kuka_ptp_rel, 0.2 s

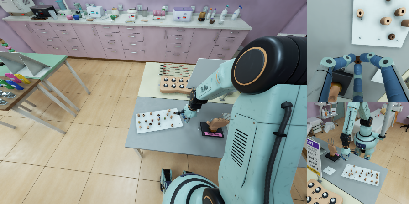R joints -1 29 120 0 24 12, 406 9 94, 1 0 -100, 98 -19 0, 13, tips 0 -14 146, 12 6 145, -13 8 146. Torso joints 282. Base. Camera 45 216 763, 59 5 -81, 9 -100 0

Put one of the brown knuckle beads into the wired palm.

PTP_REL {A1 2.69, A2 -3.59, A3 0.93, A4 0.52, A5 2.61, A6 -10.65}
GRIP(0.0)
